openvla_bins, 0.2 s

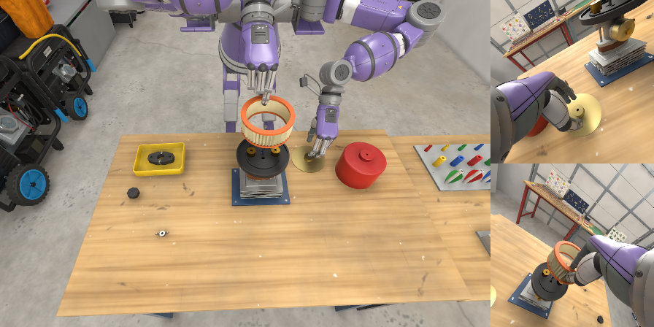R 41 -146 518, 0 72 69, 3 69 -72, 0, tips 15 38 125, 16 57 126, 7 45 63, -10 43 56. L 212 -56 756, -15 58 80, -4 -81 58, 44, tips 15 -17 124, 24 -76 125, 6 -76 125, -10 -40 66. Base. Camera 631, 1 -59 -81

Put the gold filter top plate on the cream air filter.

128 145 151 128 128 128 0 128 128 128 128 128 128 128 128 128 128 128 128 128 128 128 128 128 128 117 128 128 128 128 128 128 128 128 128 128 128 128 128 128 128
